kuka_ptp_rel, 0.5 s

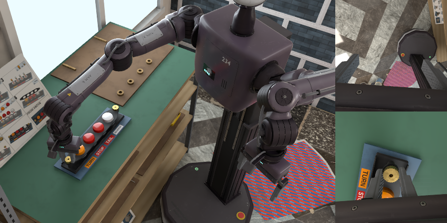R joints 82 10 -104 27 -76 10 63, 644 -211 72, 0 0 -100, 72 -70 0, 26. L joints 14 138 2 120 -78 49 120, 340 383 409, 0 0 -100, 0 -100 0, 110. Torso joints 828. Base. Camera 889 632 1247, -44 -51 -74, -79 61 5

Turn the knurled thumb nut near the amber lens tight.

R: PTP_REL {A1 -0.21, A2 0.02, A3 -0.08, A4 -0.38, A5 0.44, A6 0.38, A7 60.60}
R: GRIP(20.0)
L: PTP_REL {A1 -0.07, A2 -0.20, A3 -0.05, A4 0.17, A5 0.15, A6 -0.26, A7 0.23}
SET_torso({t1 1.7})
